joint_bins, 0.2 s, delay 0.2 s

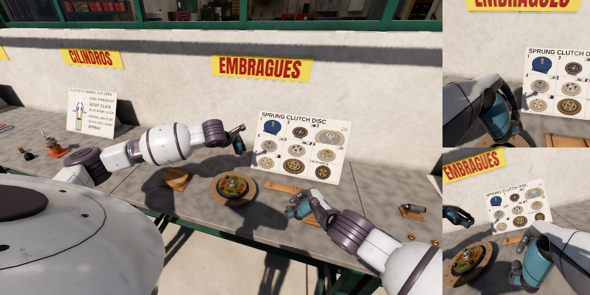R joints 128 90 -106 135 45 -36 105, 625 -289 120, 27 65 -71, 92 -39 0, 8, tips 24 38 133, 26 78 136, 8 54 93. L joints 112 27 -77 98 46 -70 100, 853 -96 159, 14 -51 -85, -96 -28 1, 1, tips 25 -42 133, 28 -72 136, 9 -56 78. Torso joints 367. Base. Camera 113 -175 704, 80 20 -57, 23 -97 -2

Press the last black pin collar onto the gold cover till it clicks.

128 128 128 128 128 128 128 17 128 128 128 128 128 128 128 128 128 123 131 127 137 125 131 128 0 128 128 128 128 128 128 128 128 128 128 128 128 128
